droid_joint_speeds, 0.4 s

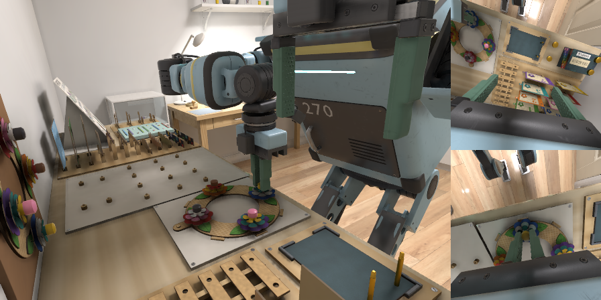R joints 120 11 -92 112 -91 89 -75, 375 19 39, 0 0 -100, 7 100 0, 16. L joints 152 49 -100 100 -67 100 -128, 489 263 240, 0 0 -100, 0 100 0, 110. Torso joints 356. Base. Camera 713 424 298, -50 -80 -33, -83 55 -7

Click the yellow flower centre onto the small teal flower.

[-0.01, 0.00, -0.01, 0.00, -0.01, -0.01, 0.00, 0.76, 0.00, 0.00, 0.00, 0.00, 0.00, 0.00, 0.00, 0.00, 0.000, 0.000, 0.000, 0.000]
